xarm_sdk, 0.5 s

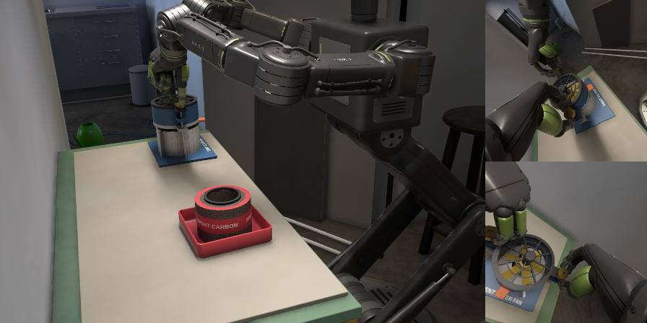R 478 -235 169, -1 1 -100, 100 -3 -1, 17, tips 14 31 124, 24 65 124, 6 61 124, -9 41 57, -21 41 52. L 476 -72 170, -1 0 -100, -6 100 0, 19, tips 15 -29 124, 23 -64 125, 6 -63 125, -10 -41 57, -22 -41 51. Base. Camera 672 1104 486, -26 -89 -38, -95 30 -4
right.set_servo_cartesian([477.8, -234.5, 168.6, -179.2, -0.3, 88.1])
right.set_gripper_position(153)
right.move_thumb(14.3, 30.5, 123.8)
right.move_index(24.0, 64.9, 124.5)
right.move_middle(5.5, 60.7, 124.4)
right.move_ring(-9.4, 40.9, 57.0)
right.move_little(-21.4, 40.9, 52.0)
left.set_servo_cartesian([476.5, -71.9, 170.2, -180.0, -0.5, -176.4])
left.set_gripper_position(169)
left.move_thumb(14.9, -29.2, 124.0)
left.move_index(23.4, -63.7, 125.0)
left.move_middle(6.0, -62.8, 124.6)
left.move_ring(-9.8, -41.3, 56.7)
left.move_little(-21.7, -41.3, 51.4)
base.move(0.0, 0.0, 0.0)

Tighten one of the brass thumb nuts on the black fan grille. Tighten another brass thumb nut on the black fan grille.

right.set_servo_cartesian([478.4, -232.4, 169.9, -179.7, 0.3, 47.7])
right.set_gripper_position(175)
right.move_thumb(14.1, 28.4, 123.9)
right.move_index(23.9, 66.7, 124.7)
right.move_middle(5.5, 63.0, 124.4)
right.move_ring(-9.9, 41.4, 56.5)
right.move_little(-21.1, 40.9, 52.1)
left.set_servo_cartesian([476.1, -73.0, 169.9, -179.6, 0.2, -216.6])
left.set_gripper_position(190)
left.move_thumb(15.1, -27.0, 124.3)
left.move_index(23.3, -65.8, 125.1)
left.move_middle(6.0, -64.8, 124.7)
left.move_ring(-9.8, -40.9, 57.2)
left.move_little(-21.3, -41.3, 51.3)
base.move(0.0, 0.1, 0.0)
